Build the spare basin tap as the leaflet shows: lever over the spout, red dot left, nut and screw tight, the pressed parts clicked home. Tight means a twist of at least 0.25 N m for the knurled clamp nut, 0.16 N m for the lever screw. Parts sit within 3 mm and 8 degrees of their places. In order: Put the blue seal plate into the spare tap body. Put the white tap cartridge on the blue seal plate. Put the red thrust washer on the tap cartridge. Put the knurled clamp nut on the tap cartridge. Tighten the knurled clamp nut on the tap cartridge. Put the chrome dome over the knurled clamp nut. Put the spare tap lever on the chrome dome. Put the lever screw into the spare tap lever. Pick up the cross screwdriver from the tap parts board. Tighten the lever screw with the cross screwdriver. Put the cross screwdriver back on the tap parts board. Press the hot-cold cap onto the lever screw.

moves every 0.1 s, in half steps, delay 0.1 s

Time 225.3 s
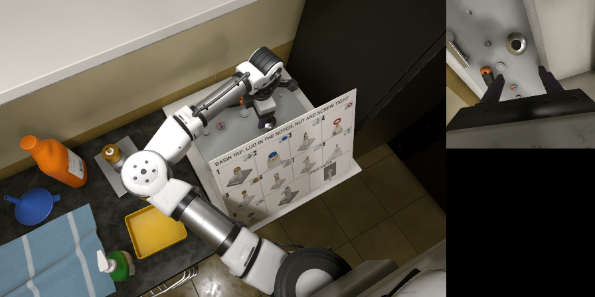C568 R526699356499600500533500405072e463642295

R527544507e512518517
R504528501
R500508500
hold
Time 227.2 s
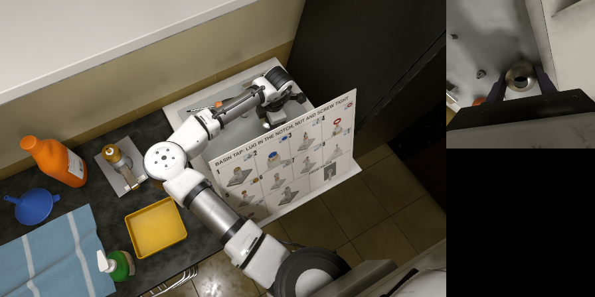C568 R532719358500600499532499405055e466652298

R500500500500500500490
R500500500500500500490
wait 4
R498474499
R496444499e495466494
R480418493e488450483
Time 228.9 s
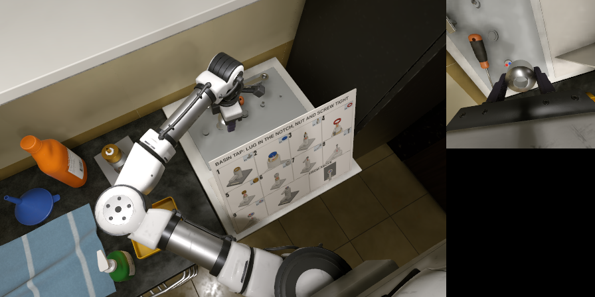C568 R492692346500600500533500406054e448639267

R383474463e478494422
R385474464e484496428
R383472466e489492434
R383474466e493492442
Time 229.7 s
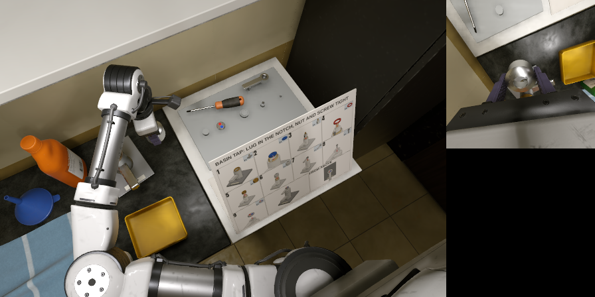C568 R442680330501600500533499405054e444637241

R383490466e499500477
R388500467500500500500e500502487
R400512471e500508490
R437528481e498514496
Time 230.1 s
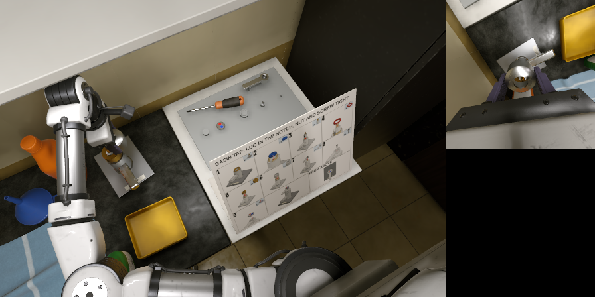C568 R418680322501600500533499405054e443638238

R475538494e498516496
R497528500
R502510501
hold
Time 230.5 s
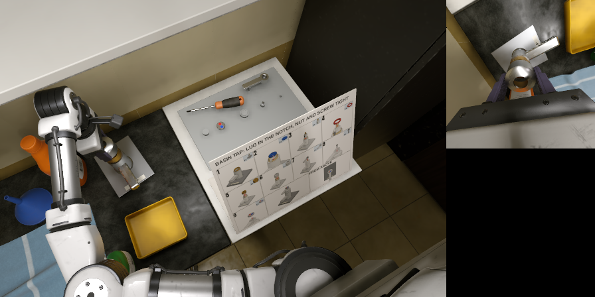C568 R414685321500600500533500405054e443640237

hold
R502502501
R502508501
R500512500
R500512500
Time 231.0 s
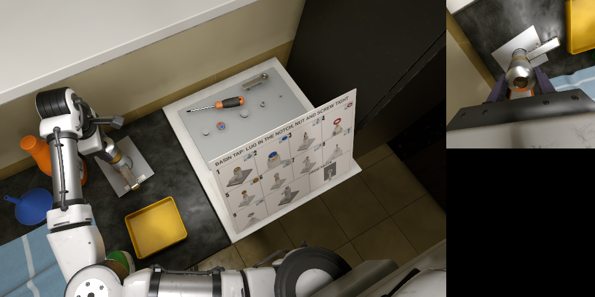C568 R414686322500600500533500405054e443641237

R500510500
R500510500
R500512500
R500512500
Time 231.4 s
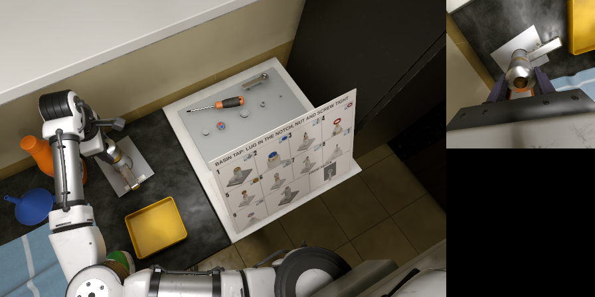C568 R415689322500600500533500405054e443643237

R500510500
R500510500
R500512500
R499512502
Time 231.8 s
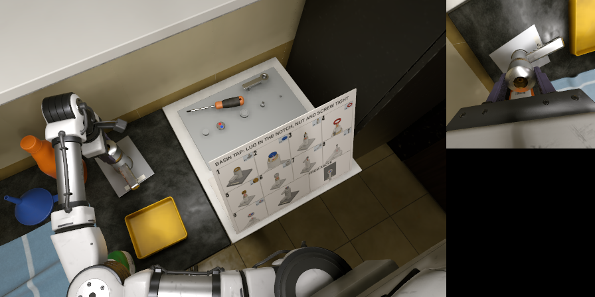C568 R414691322500600500533500405054e443644237

R500510500
R500510500
R500512500
R500512500
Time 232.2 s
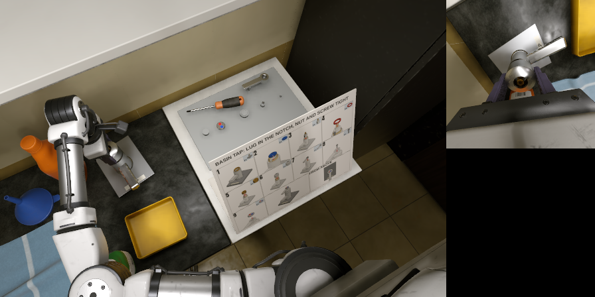C568 R414694322500600500533500405054e443645237

R500512500
R500510500502500501500
R500510500
R500514500
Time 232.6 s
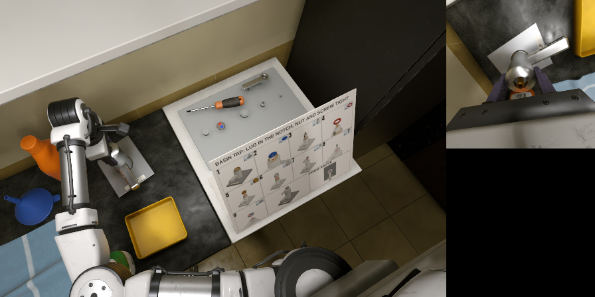C568 R414695322499600500532501405054e443646237

R500518500
R500524500
R500526500
hold
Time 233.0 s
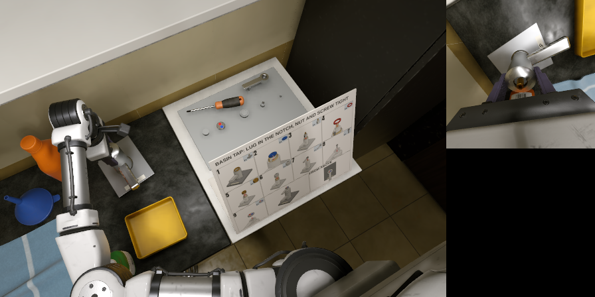C568 R414695322499600501532501405054e443647237

hold
R500510500e501496496
R500498500
R500496500
hold
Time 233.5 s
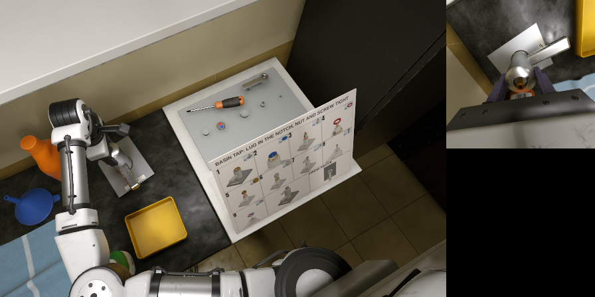C568 R414696322499600500532500405054e443646236

hold
R500496500501500498513
hold
hold
hold
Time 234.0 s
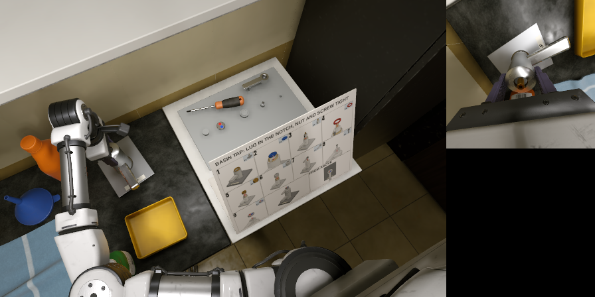C568 R414695322500600501532501405067e443646236

hold
hold
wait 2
R500474500
R502446501
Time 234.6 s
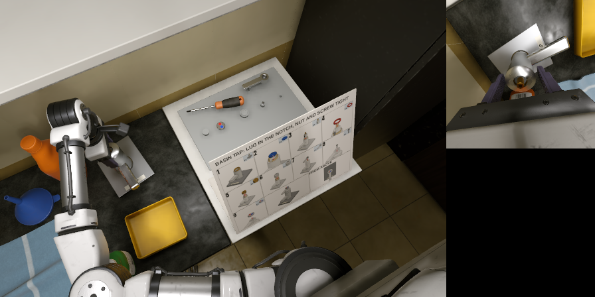C568 R414695322500600501532501405067e443645236

R517424510e502460517
R538422523498498499500e506452522
R568450546
R591482565499496502483
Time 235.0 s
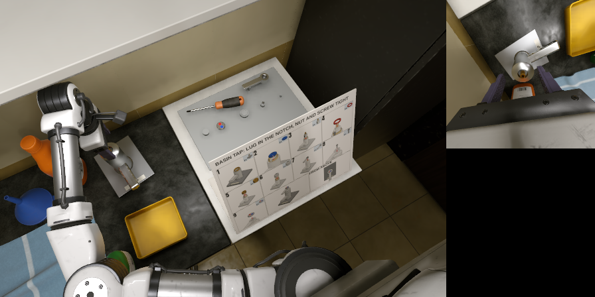C568 R420679325500600500534500406067e444637241

R604498572e505494554
R604498572498496499500e509488562
R605496570498496499500e513488567
R606496571500496500500e515496571
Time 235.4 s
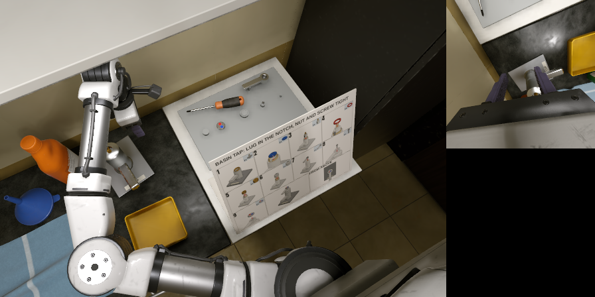C568 R442678341500600500536500407050e445635254

R605496573500496500500e520494574
R604496572e526490579
R604496572500496500500e532490581
R605496570500496500500e536494582
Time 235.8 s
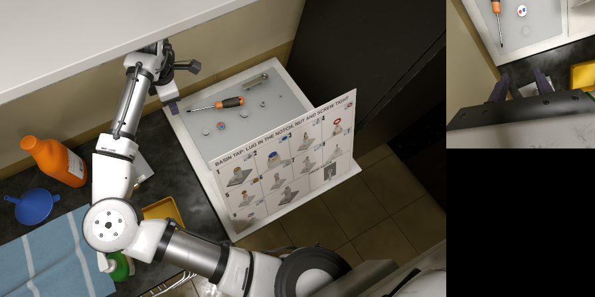C568 R465677357500600500539500408050e451633272

R605496570498496499500e544492585
R605496570498496499500e549494581
R605496570501496498500e555496583
R604496572500496500500e564498582
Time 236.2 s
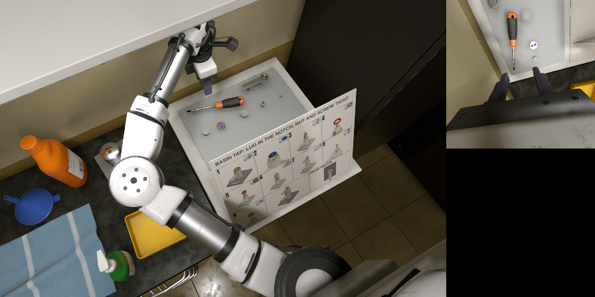C568 R487676372500600499542499409050e462632290

R604496572500496500500e572498581
R606498571500496500500e582498581
R605498570500496500500e588498575
R603498569500496500500e596500571
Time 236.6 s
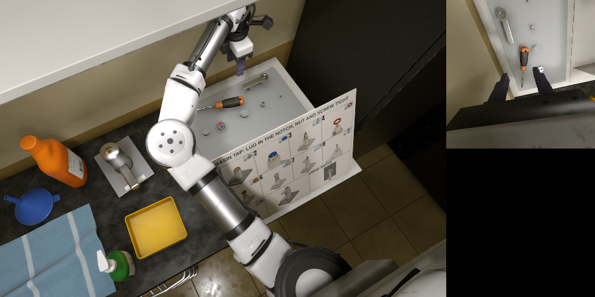C568 R510675388500600499545499410050e480631308

R600506567500496500500e601504562
R589518561
R556532539502498501500
R524542518
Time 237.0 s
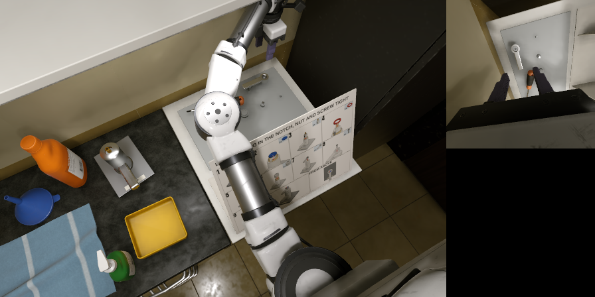C568 R530677402500600499547499411050e499634320

R504528505
R499510502
hold
hold
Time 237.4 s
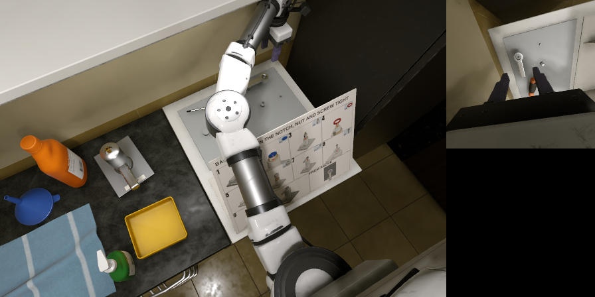C568 R531682403500600500547500412050e499636320

Re500486497
R500500500e502468494
Re506458492
R503500500e510458493
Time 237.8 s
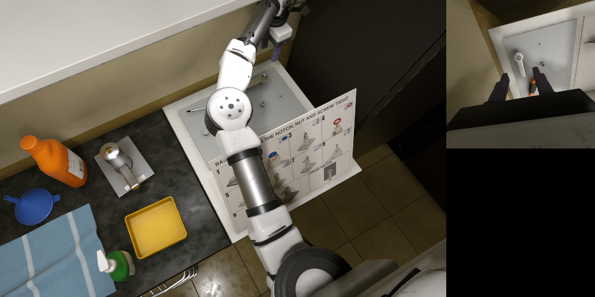C568 R531682403500600500547500412050e500630319

Re513458492
R503500500e518458493
Re520458493
R502498501e522462494
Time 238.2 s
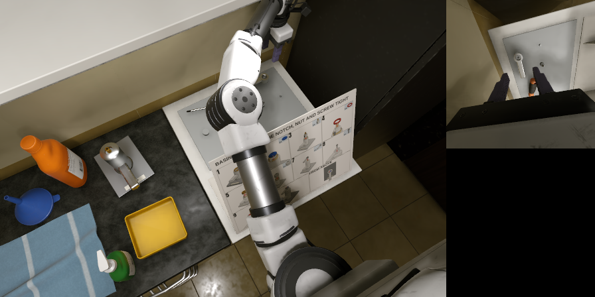C568 R531682403500600500547500412050e503621318

R502498501e524466495
Re524470495
hold
hold
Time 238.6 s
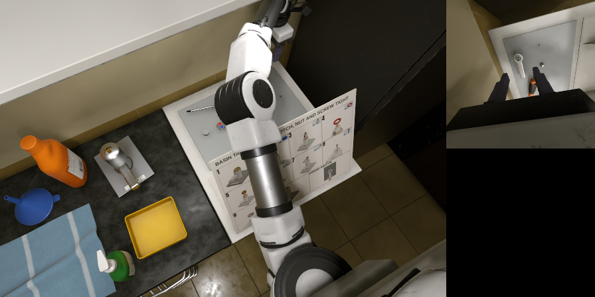C568 R531682403500600500547500412050e508616317

R500502500
hold
hold
R500496500
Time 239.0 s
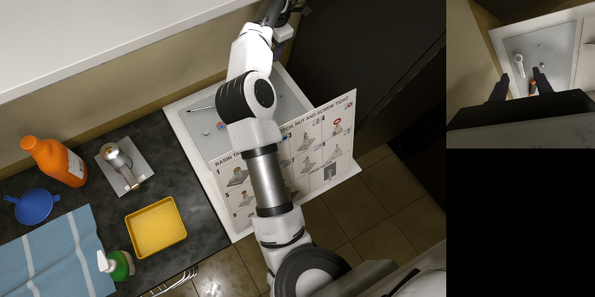C568 R531682403500600500547500412050e507616317

R500488500e503484500
R500478500e503472500
R500474500e501472498
R500486500e500486500
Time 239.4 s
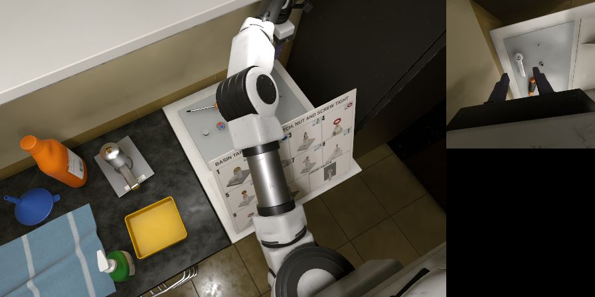C568 R531678403500600500547500412050e508611317

hold
hold
hold
hold
R499526502e488520503
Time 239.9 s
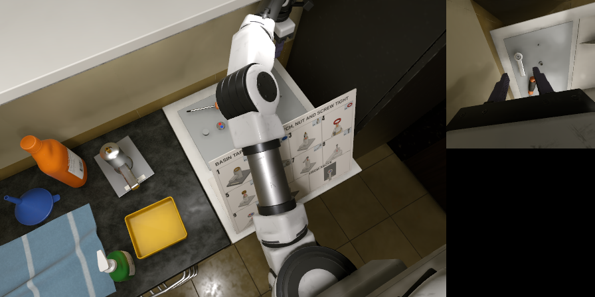C568 R531677403500600500547500412050e508611317

R496554502e476542509
R495580504e469562512
R496592505e476564512
R498600503
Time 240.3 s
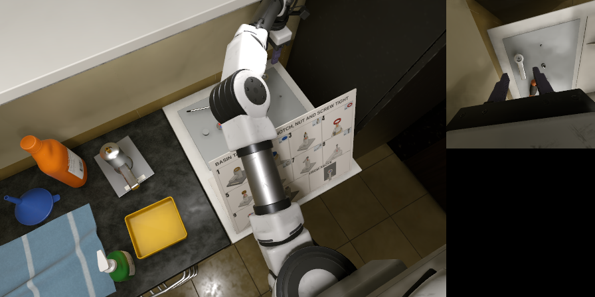C568 R531690404500600500547500412050e503622320

R498598503
R498586503
R499570502e501534506
R500556500e504524505
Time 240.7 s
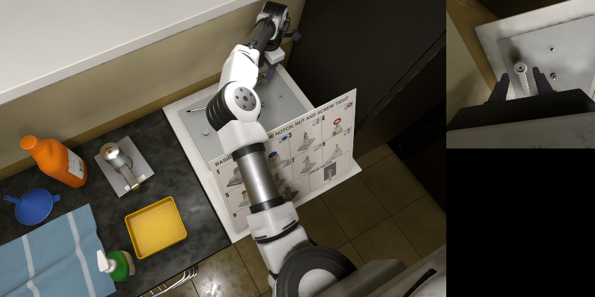C568 R530710404500600499547499412050e502633322

R500544500e504522505
R500526500e500512500
hold
hold
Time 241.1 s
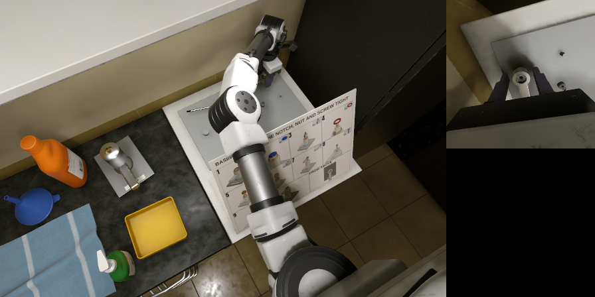C568 R530718404500600500547500412050e503636322

hold
R503498500
R504496498500500500460
R503496500500500500460
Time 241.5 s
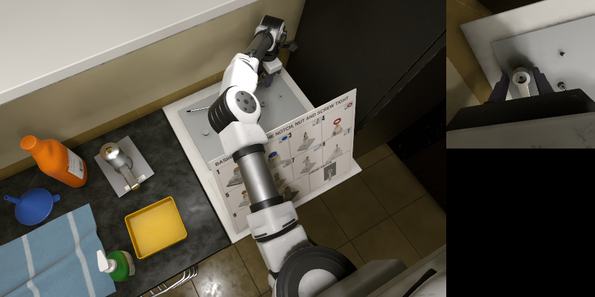C568 R530718404500600500547500412050e503635322

R500498500500500500460
hold
R500500500500500500460
R500500500500500500469
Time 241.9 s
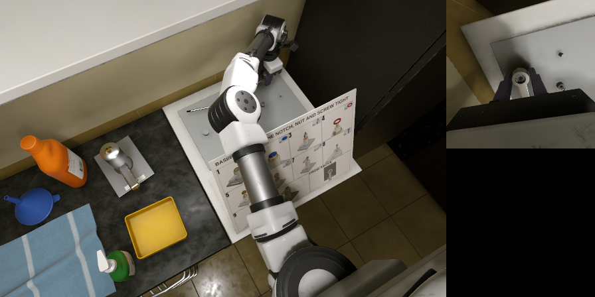C568 R531717404500600500547500412031e503635322

hold
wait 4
R500474500
R495446496500498500500
R475424484500486500500e469448477
